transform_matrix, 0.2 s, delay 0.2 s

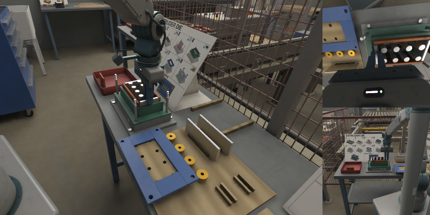R 523 -43 94, 0 0 -100, 37 93 0, 7. Base. Camera 143 -404 427, 64 51 -57, 64 -76 3
matrix: -0.931 0.366 -0.002 0.523 0.366 0.931 0.004 -0.043 0.004 0.003 -1.000 0.094; gripper: 0.007
base: 0.000 0.000 0.000

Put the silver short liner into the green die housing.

matrix: -0.930 0.366 -0.002 0.523 0.366 0.930 0.004 -0.043 0.003 0.003 -1.000 0.100; gripper: 0.019
